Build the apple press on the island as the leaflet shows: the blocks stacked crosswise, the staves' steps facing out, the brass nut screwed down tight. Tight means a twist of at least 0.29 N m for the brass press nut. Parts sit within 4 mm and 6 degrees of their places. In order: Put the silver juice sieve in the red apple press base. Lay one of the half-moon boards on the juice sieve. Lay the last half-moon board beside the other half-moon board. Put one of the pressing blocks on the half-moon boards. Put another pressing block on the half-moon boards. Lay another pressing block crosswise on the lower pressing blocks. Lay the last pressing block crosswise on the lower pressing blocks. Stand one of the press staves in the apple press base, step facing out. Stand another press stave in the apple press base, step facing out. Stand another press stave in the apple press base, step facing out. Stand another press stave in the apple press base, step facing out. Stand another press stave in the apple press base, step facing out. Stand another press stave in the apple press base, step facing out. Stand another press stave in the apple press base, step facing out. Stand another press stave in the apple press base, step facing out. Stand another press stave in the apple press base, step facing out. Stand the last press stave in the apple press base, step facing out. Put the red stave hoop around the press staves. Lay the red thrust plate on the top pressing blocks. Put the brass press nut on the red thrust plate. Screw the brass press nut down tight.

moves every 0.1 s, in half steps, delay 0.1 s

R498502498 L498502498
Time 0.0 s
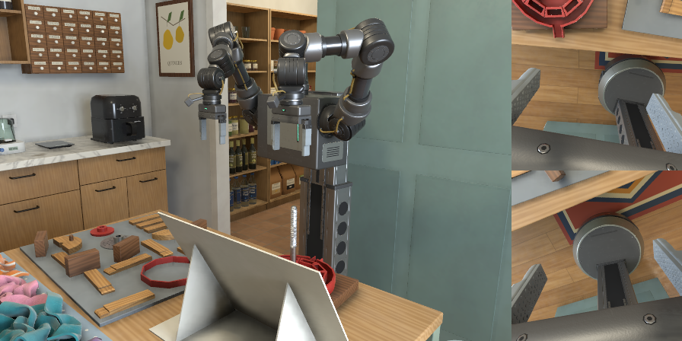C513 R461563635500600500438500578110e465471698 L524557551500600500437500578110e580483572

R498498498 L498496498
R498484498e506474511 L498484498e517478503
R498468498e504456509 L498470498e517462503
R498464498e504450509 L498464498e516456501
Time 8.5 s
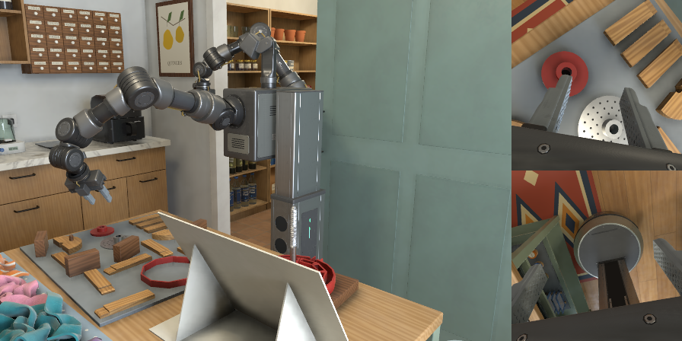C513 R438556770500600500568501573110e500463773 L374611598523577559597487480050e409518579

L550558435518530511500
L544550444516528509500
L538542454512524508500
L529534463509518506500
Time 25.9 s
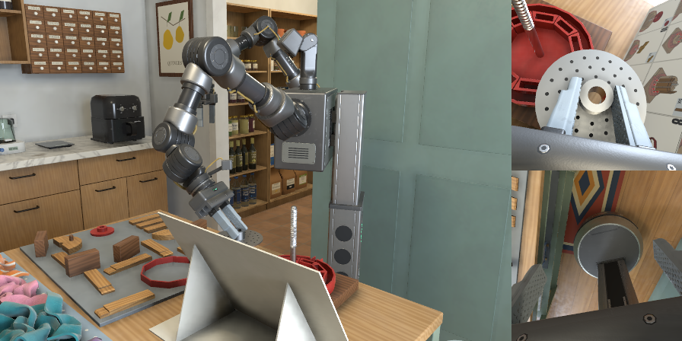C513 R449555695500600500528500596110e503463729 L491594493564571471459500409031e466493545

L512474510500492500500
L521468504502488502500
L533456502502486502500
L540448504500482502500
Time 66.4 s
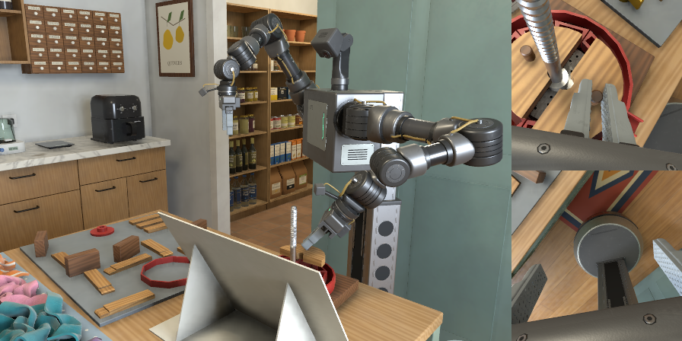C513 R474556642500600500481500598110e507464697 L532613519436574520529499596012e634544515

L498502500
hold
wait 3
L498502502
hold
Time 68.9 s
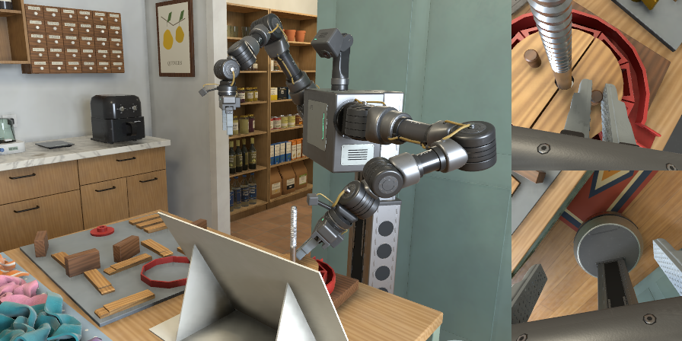C513 R474556642500600500481500598110e507464697 L527618516435574519528499596012e628546511

hold
hold
L498504500500500500512
hold
hold
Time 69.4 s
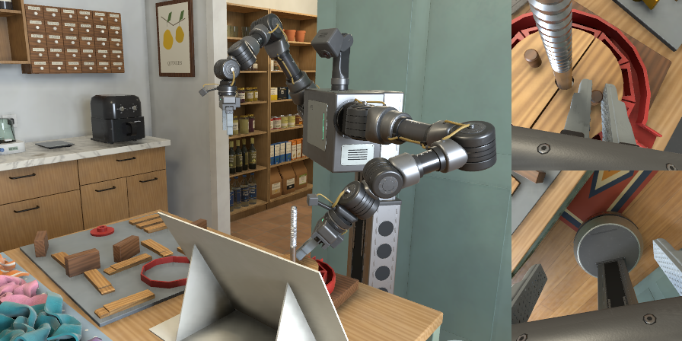C513 R474556642500600500481500598110e507464697 L527619516435574519527500596015e628546511

hold
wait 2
L498500498
L500498498
L502492500
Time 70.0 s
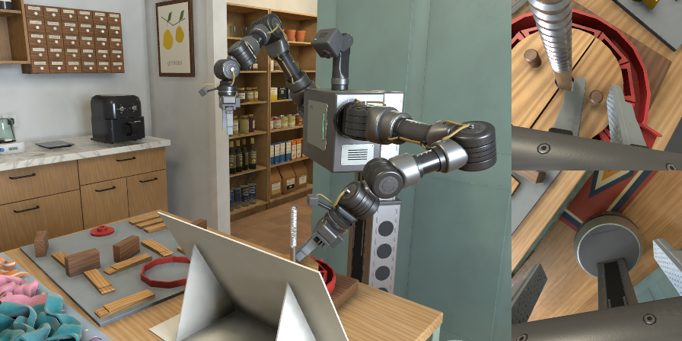C513 R474556642500600500481500598110e507464697 L527619516435574519528500596024e628546511

L504486499
L508478500
L513472502
L521464504
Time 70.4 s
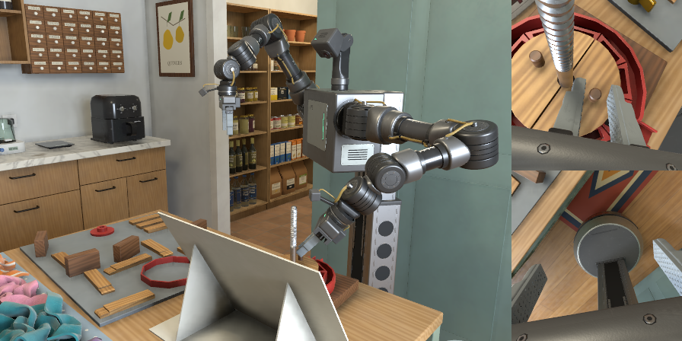C513 R474556642500600500481500598110e507464697 L529615516435574519527500596024e630545512

L528456509
L531446512e554490534
L527436515e550488535
L522422516e546482534
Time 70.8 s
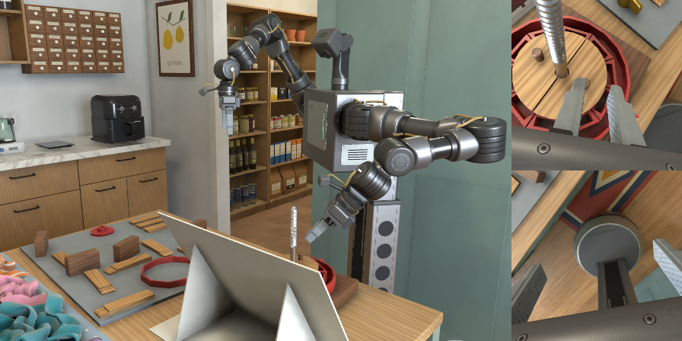C513 R474556642500600500481500598110e507464697 L535605518435574518527500596024e637543517

L514414518500500500540e537476529
L495408517500502500540e517476515
L476404515502502500540e499476496
L455420517502502500540
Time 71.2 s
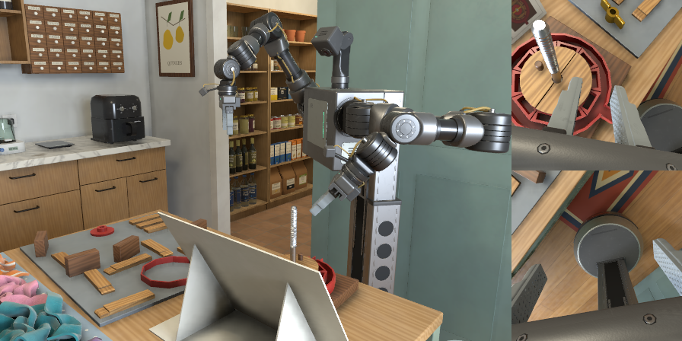C513 R474556642500600500481500598110e507463696 L537587521435574518528500596037e641539520

L436432517502502502540
L420458520500502502540
L411480522500502502532
L399504526501504504500
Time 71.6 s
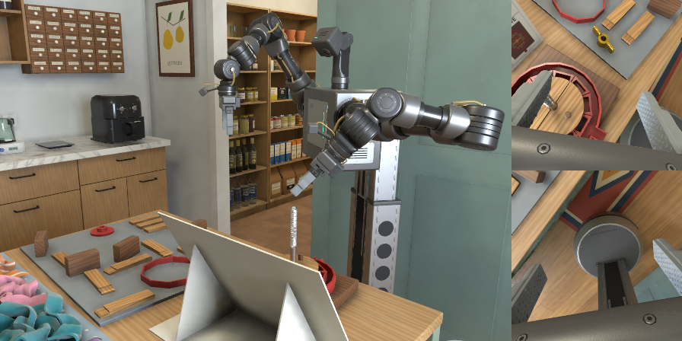C513 R474556642500600500481500598110e507463696 L524575524435573520528500596095e631535513

L392522530
L390536530503502504500
L388542531501502504500
L387546529501504504500
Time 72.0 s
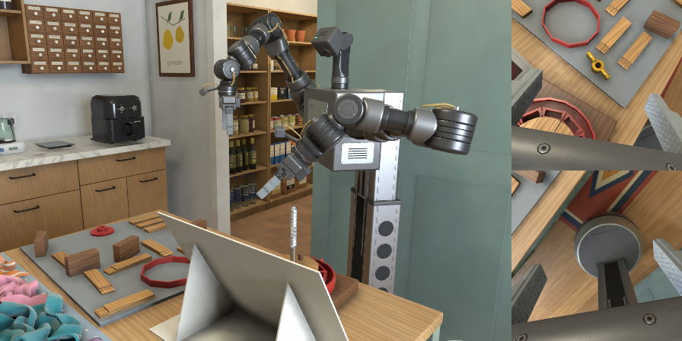C513 R474556642500600500481500598110e507463696 L504579530434572522531499595105e610536503

L387546529
L389548528501502504500
L389548528501502504500
L389548528501502504500
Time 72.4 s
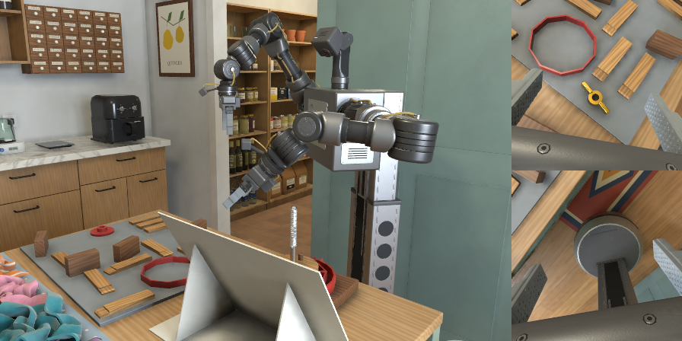C513 R474556642500600500481500598110e507463696 L480589537433570524533499594105e582542499

L389546528501502504500
L387546529501502504500e408524510
L389548528
L387546527499502504500
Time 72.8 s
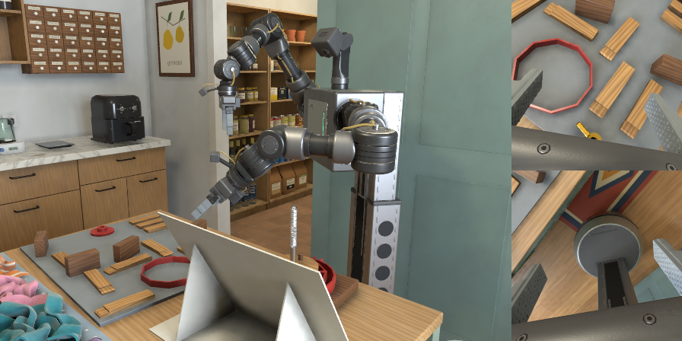C513 R474556642500600500481500598110e507463696 L461596542432569526535499594105e566547500

L387548529499502504500
L387550529501502504500
L387548527501502504500
L389546526501502504500
